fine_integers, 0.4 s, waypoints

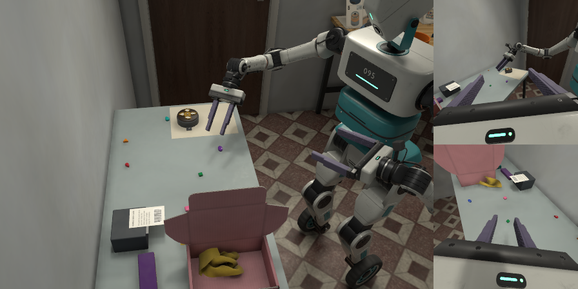R 594 -251 169, 62 47 -63, 60 -80 -1, 47. L 409 129 318, 27 -96 -12, -96 -28 6, 128. Base. Camera 1121 713 1085, -36 -65 -67, -88 48 0
59425,-25087,16925,-24772,-8210,-11787,4721,40937,12910,31767,15339,-10887,12896,12800,0,0,0

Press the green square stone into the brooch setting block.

65136,-22667,10536,-25159,-7732,-11842,4721,40941,12919,31779,15321,-10885,12899,12800,1,1,0
